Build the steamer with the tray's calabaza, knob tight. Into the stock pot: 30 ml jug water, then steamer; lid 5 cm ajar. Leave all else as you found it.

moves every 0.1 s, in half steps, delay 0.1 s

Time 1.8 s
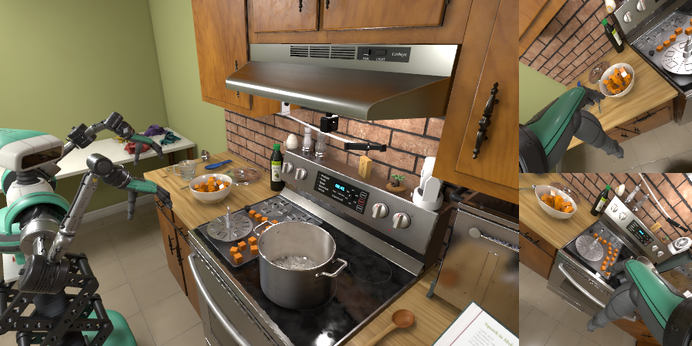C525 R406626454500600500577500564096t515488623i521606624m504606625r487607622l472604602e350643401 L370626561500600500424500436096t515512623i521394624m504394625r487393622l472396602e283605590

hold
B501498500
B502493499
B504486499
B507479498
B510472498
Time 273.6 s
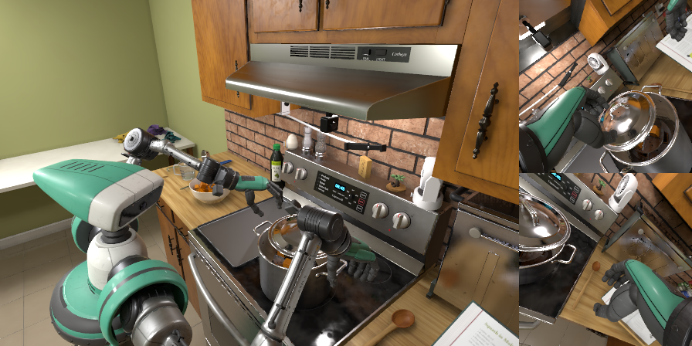C525 R543625377500600501585500553046t515516624i521577625m504577625r487578622l472580609e481634316 L503624447541591503409541489045t515483624i521423626m504423625r488423621l473421609e394586496

hold
hold
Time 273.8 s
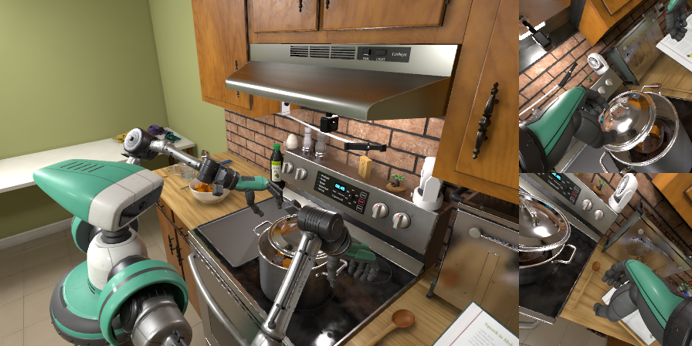C525 R543625377500600501585500553046t515516624i521577625m504577625r487578622l472580609e481634316 L503624447541591503409541489045t515483624i521423626m504423625r488423621l473421609e394586496

hold
hold
hold
hold
hold
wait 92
done
